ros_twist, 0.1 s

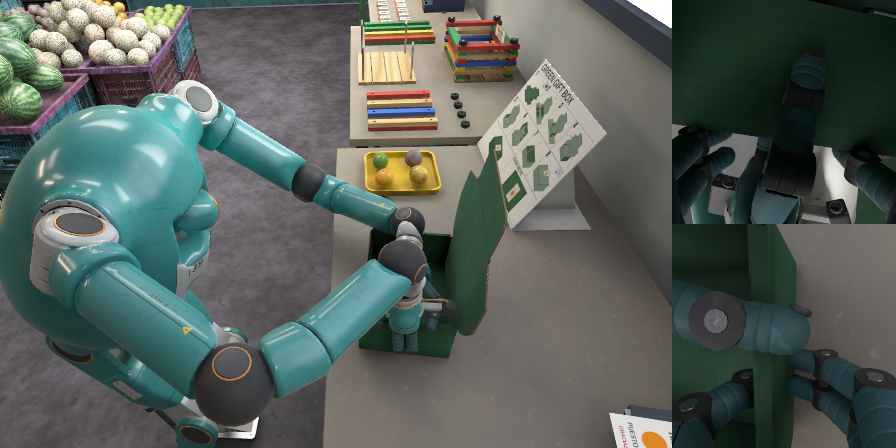R 563 -124 46, 7 18 -98, 2 -98 -18, 5, tips 0 -13 144, 12 10 143, -12 9 143. L 561 -130 103, 0 -99 -14, 99 2 -14, 75, tips 0 46 145, 12 -47 146, -12 -46 147. Base. Camera 535 -711 790, -12 77 -63, 99 12 -4

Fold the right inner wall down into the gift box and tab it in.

right_twist: {linear: {x: 0.000, y: 0.000, z: 0.000}, angular: {x: 0.00, y: 0.00, z: 0.00}}
right_gripper: {position: 0.000}
right_thumb: {thumb_x: 0.000, thumb_y: 0.000, thumb_z: 0.000}
right_index: {index_x: 0.000, index_y: 0.000, index_z: 0.000}
right_middle: {middle_x: 0.000, middle_y: 0.000, middle_z: 0.000}
left_twist: {linear: {x: -0.003, y: 0.009, z: -0.021}, angular: {x: 0.00, y: 0.00, z: 0.00}}
left_gripper: {position: 0.078}
left_thumb: {thumb_x: 0.000, thumb_y: 0.000, thumb_z: 0.000}
left_index: {index_x: 0.000, index_y: 0.000, index_z: 0.000}
left_middle: {middle_x: 0.000, middle_y: 0.000, middle_z: 0.000}
cmd_vel: {linear: {x: 0.000, y: 0.000}, angular: {z: 0.00}}
